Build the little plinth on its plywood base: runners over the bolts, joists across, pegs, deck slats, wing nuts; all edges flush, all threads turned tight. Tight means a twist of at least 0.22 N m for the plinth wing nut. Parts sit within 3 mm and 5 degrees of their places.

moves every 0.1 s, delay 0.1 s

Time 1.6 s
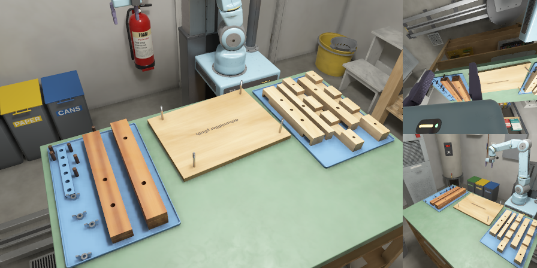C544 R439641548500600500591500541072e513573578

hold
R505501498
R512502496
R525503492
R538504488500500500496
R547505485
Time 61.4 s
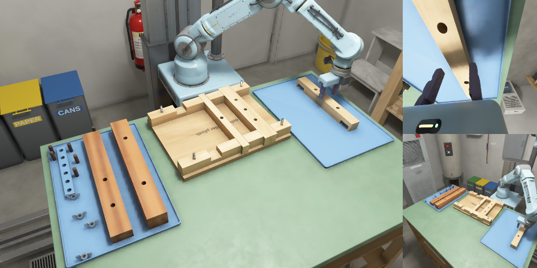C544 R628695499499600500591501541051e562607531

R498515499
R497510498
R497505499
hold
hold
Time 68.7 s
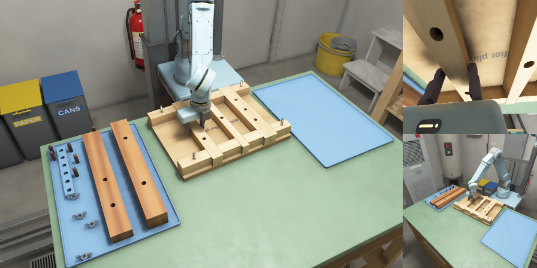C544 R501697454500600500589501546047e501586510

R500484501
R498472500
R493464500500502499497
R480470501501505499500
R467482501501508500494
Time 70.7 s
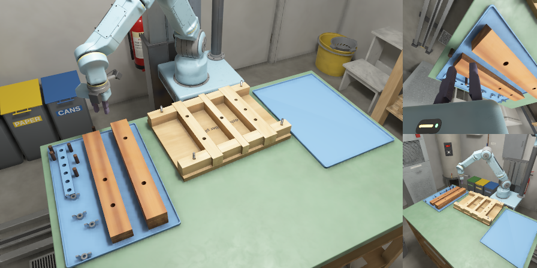C544 R418681457501600500596499473024e470589507

R474525501500507500500
R487524500
R495519500500501501500
R500510500
hold
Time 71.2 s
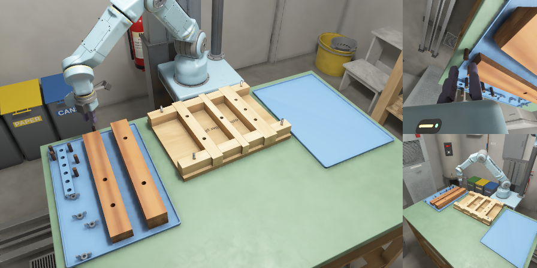C544 R408692457500600500594500465022e462597500

hold
hold
R500504499500503500500
R500508499500506500500
R501514499500506500500
R500517499500505500500
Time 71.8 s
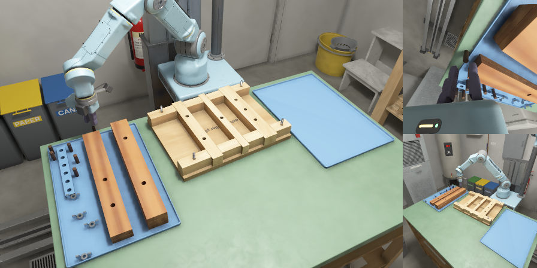C544 R408694457500600500592500462022e462598499

R498516500500504500500
R497512501
R498507501500500500500
hold
hold
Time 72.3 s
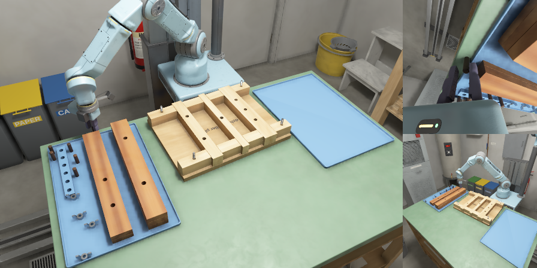C544 R407701457500600500590500456022e460601496

R500499500500500500488
R500500500
hold
hold
R500498500500500500497
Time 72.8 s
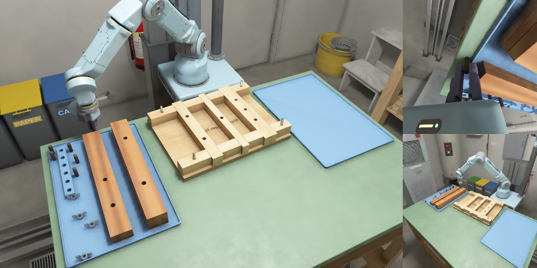C544 R407701457500600500590500456011e460601496

R500491500
R500481500
R501467500
R503455500500499500500
R514453498500496500500
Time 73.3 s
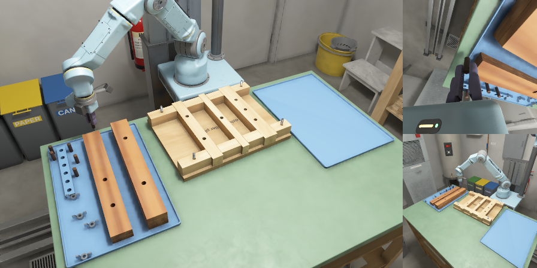C544 R407690457500600500590500456011e462598499

R527461495500493500500
R541475491500490500500
R548490491500488500500
R553498489501486500500
R553500490501486500500
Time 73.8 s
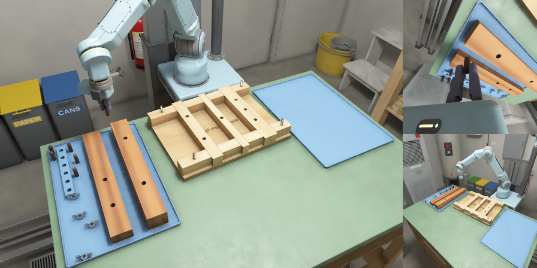C544 R427676453500600500596500472011e473588508

R554500490500486499500
R553500490500486499500
R553500490500486500500
R553500489500487500500
R553500490500487500500
